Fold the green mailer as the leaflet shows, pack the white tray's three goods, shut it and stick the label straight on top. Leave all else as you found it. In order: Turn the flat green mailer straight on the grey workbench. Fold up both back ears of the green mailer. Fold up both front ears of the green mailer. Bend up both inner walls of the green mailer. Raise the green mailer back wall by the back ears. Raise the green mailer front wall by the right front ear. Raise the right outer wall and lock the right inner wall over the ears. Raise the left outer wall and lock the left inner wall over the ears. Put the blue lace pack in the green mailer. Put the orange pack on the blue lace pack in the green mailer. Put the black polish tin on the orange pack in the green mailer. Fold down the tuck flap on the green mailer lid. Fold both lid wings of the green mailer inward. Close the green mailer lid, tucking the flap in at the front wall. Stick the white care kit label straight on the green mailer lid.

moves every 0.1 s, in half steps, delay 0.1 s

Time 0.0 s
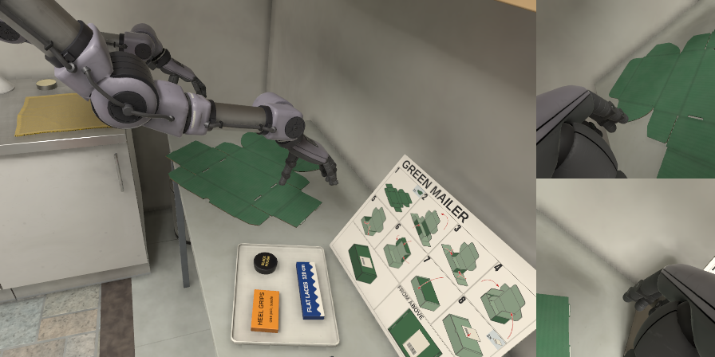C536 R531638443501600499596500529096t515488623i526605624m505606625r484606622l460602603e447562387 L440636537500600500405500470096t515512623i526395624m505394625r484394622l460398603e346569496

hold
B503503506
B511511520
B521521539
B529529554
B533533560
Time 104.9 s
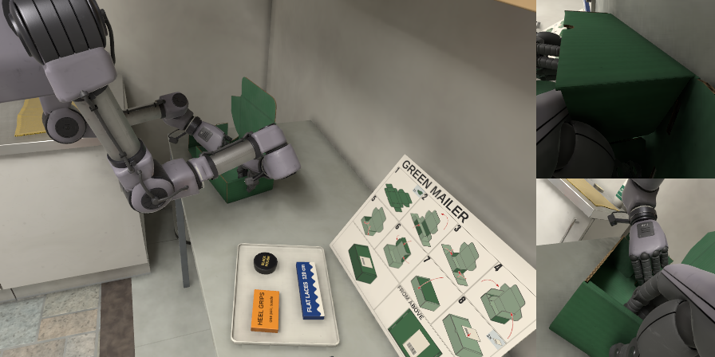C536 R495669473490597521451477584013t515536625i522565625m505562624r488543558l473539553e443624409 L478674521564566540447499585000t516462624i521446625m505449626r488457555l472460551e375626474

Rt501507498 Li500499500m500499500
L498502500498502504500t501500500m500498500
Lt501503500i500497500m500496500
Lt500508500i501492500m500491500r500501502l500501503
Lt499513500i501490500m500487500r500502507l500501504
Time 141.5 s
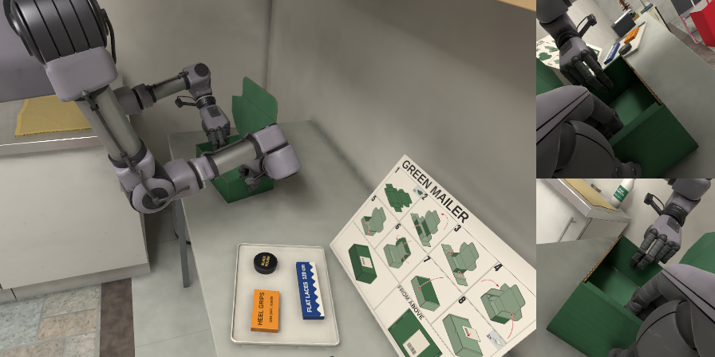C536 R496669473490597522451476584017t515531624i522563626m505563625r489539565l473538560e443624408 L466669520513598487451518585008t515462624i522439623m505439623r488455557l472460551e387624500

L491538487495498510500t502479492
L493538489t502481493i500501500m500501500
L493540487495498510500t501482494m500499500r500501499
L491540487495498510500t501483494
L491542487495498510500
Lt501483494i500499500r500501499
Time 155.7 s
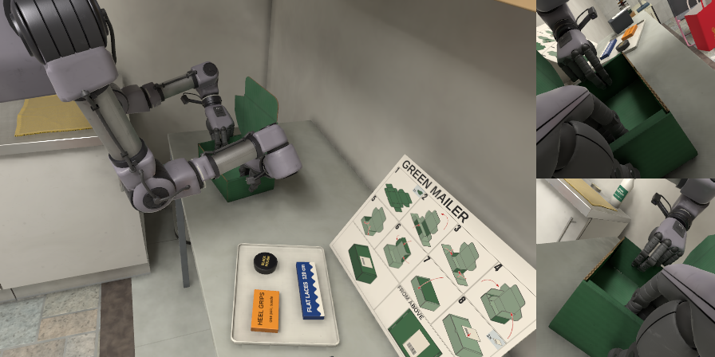C536 R496669474490597522451476584017t515531624i522563626m505563625r489540566l473538560e444624409 L468668521504599487450514586006t512465625i521444622m505443621r488456555l472459551e394622500

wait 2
Lt508461480i500506498m500505498
Lt506468486i500502499m500501500
Lt505475490i500498500m500498501
Lt505479493i500497501m500496501
Lt504482494i500496501m500495501
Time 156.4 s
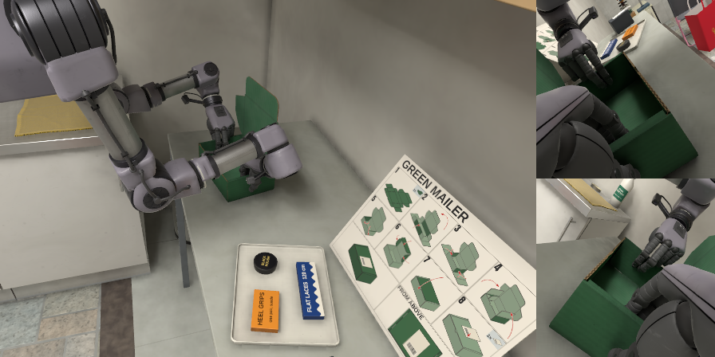C536 R496669474490597522451476584017t515531624i522563626m505563625r489540566l473538560e444624409 L468668521504599486450514586010t512466625i521442623m505441622r488456555l472459551e394622501

Lt504484495i500496501m500496501
Lt504485496i500496501m500497502
Rr500500506 Lt504486496i500497501m500497501
Li500498501
Lt504487496i500498500r500500502
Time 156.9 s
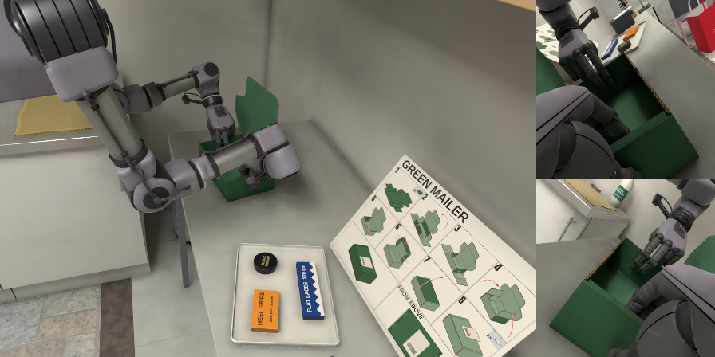C536 R496669474490597522451476584017t515531624i522563626m505563625r489540566l473538560e444624409 L468668521503599486450514585017t512468625i522436625m505435624r488457554l472459551e394622501

Rr500500505 Lt504487497r500501503l500501501
Li500499500
Lr500501504
Lt503487497m500499500l500500501
Lm500499501
hold
Rr500500504 Lr500501505
Ll500501501
hold
hold
hold
hold
Lt504488497
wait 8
Rr500501504
hold
Lt503488497
hold
Rr500500505
hold
hold
hold
hold
hold
Rr500499505
hold
Rr500499506
hold
hold
hold
hold
hold
Rr500501505
hold
hold
hold
hold
L483538492491500511500t504484496i500501500m500502499r500501505
Rr500500504 L486528495495500508500t505472490i499507498m500507497r500501506
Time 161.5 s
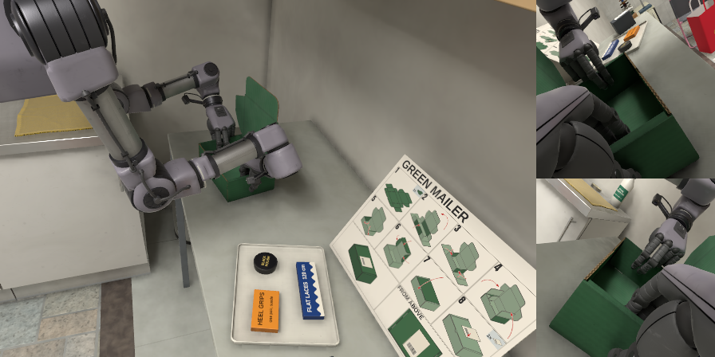C536 R496669474490597522451476584017t515531624i522563626m505563625r489540566l473538560e444624409 L468668521504599485450514585018t512468625i522435625m505434625r488458554l473461553e394622501

L490518495495500506500t507460481i499514495m500513494r500501505
L494510495496500504500t508458478i499515495m500513494r500500502l500499499
L497510494496498504500t508459478i499511496m500510496l500499498
hold
Lr500501499
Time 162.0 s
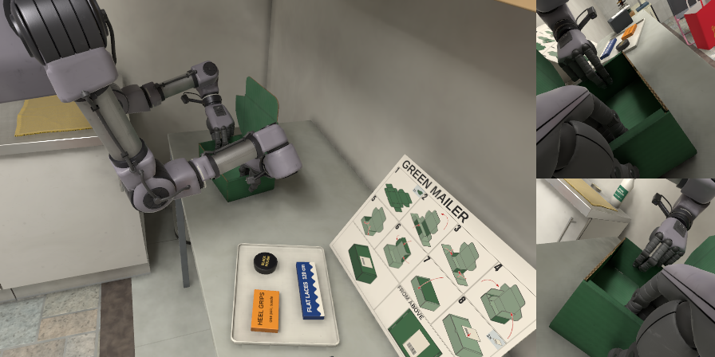C536 R496669474489597521451476584017t515531624i522563626m505563625r489539565l473538560e444624409 L468668522505599488450513586005t512463624i521443623m505442622r488456557l472460552e394622501

Rr500501505 L497510492r500501499
Lt508459477
hold
hold
Rr500500505 L495514491494500503500
L495516491491498505500
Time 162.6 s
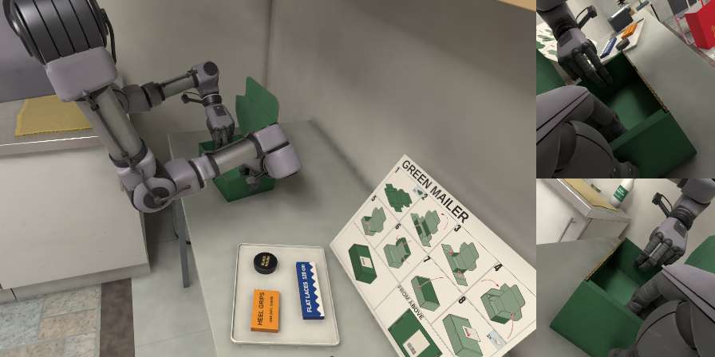C536 R496669474489597521451476584017t515531624i522563626m505563625r489540565l473538560e444624409 L468668522504599488450513586004t512463624i521444622m505443622r488456556l472460551e394622501

L493520491t509459477
L491524489491498505500
L489528489491498507500
L489532489489498509500
L487534489489496509500
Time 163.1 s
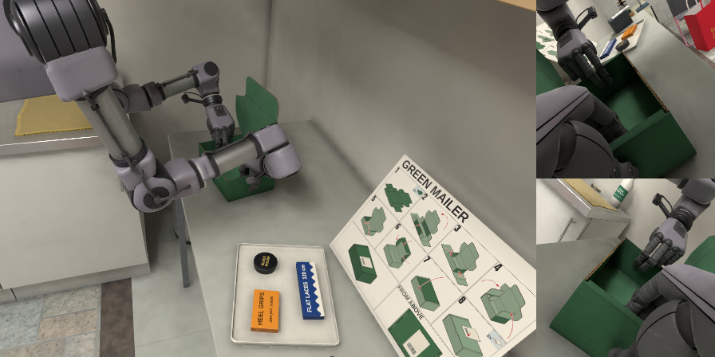C536 R496669474489597521451476584017t515531624i522563626m505563625r489540565l473538560e444624409 L468668522503599487450513586004t512463625i521444622m505443622r488456556l472460551e394622501

L485538489489496509500
L485542487487496511500
L483544486487496513500
L483544486
hold
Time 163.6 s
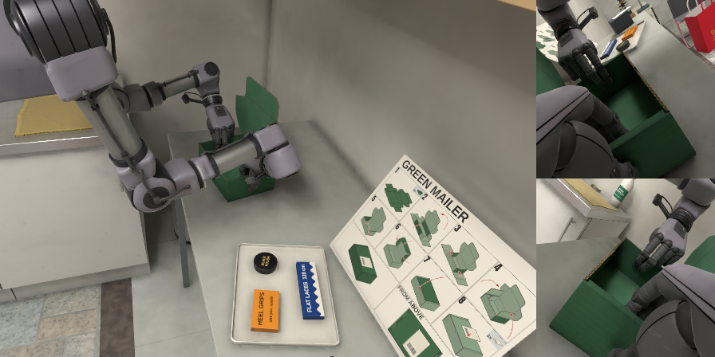C536 R496669474490597522451476584017t515531624i522563626m505563625r489540565l473538560e444624409 L468669522502599486450513586004t511463624i521444622m505443622r488456557l472460551e394622501

Rr500500506 Lt509460478
Lr500501499
hold
hold
R487520491t500497500i500503500m500503500 L485536489489498509500t504478492i500505498m500504498r500501500
R491516493496500504500t500493500i501507500m500507500 L487530489491498507500t500501500i500501500m500501500r500500501
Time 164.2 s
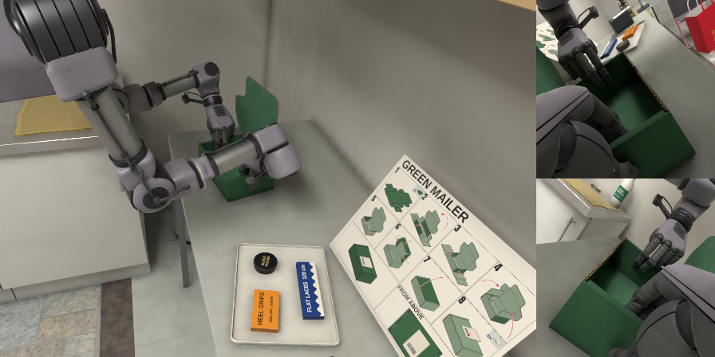C536 R496669474490597522451476584018t515530624i522564626m505563625r489539566l473538560e443624409 L468669522503599486450514586004t511462624i521443623m505443622r488455557l472460551e394622501

R492514495t500490500i501509500m500510500 L491524491493498505500i500499500m500499500r500501500
R494510497498500502500t500489500i501510500m500511500 L493516493496498504500r500500501
R496508498t500491500i501508500m500508500 L494510497498500504500t500499500i500498500m500498500r500500501
R498504500 L496502500500502502500t500499499
R496496502496502502500r500500503 L498496498500502500500t500503499i500495500m500495500r500500501
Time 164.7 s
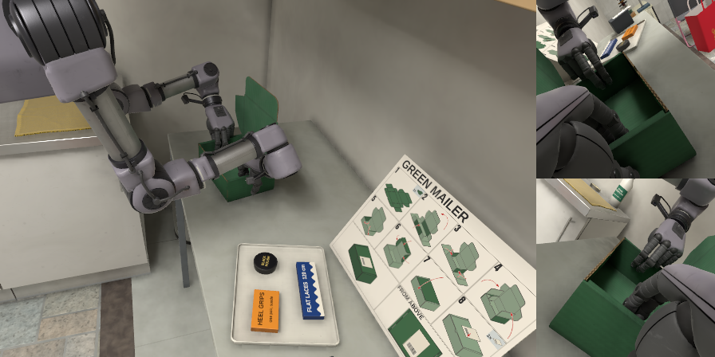C536 R496668473490597522452476584045t515517624i523577626m505577625r489539569l473538560e444624409 L468669522503599486450513586010t511466625i522441623m505441622r488456557l472460551e394622501

R492490503492502499500 L500490498500502496500t502510499i501489502m500490502r500502503l500501504
R491484505490502499500r500501499 L502482498499502494500t504515499i501485502m500486502r500503506
R494478503490502497500r500501496 L500478498500502496500t503510500i501488502m500490502r500503506l500501505
R492458499488502497500 L496460498502502496500t502504500r500502505l500501504
R489438493488500497500 L490440497506502499500i500499500m500499501r500501503l500501503
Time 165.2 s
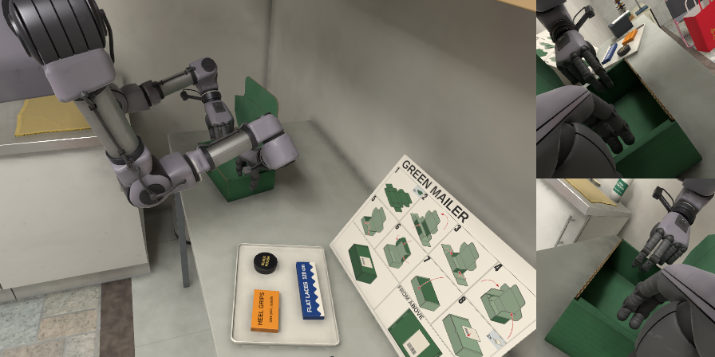C536 R494660474492599513453485587047t515516624i523577626m505577625r489540567l473538560e440623413 L467661521507599488453514587039t515479624i523425625m505426625r489460565l473462558e393622501

R491422491492500497500r500500499 L486422499506500501500i500501500m500501501l500501502
R493424487494500499500 L486422499506498501500i500502500
R497448490 L490448499504498500500i500502500l500500501
R498484496 Li500502500m500501500
hold
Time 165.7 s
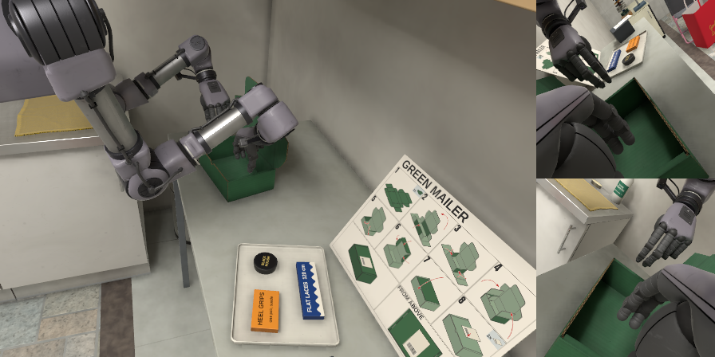C536 R492647472493599510453488588047t515516624i523577626m505577625r489540566l473538560e439622417 L465647521507599492452510587036t515479624i523427625m505428626r489460566l473462559e393623499

hold
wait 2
R502502500 L502502500
L504502500
R502502502
L502500500
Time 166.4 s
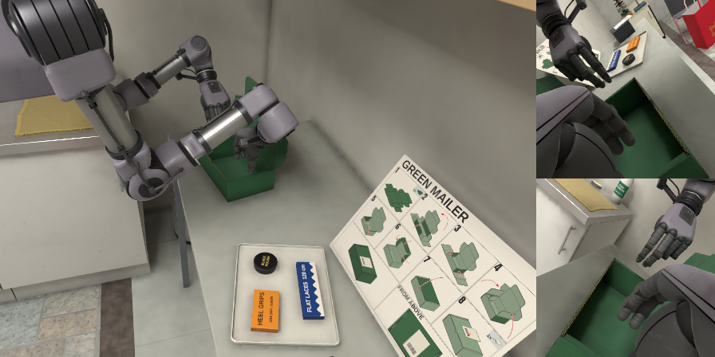C536 R493648472492599510453488587047t515516624i523577626m505577625r489540566l473538560e440622417 L465648521506599492452510587036t515479624i523428625m505428625r489460566l473462560e393622499

hold
hold
B497502502
B490506508
B479513517
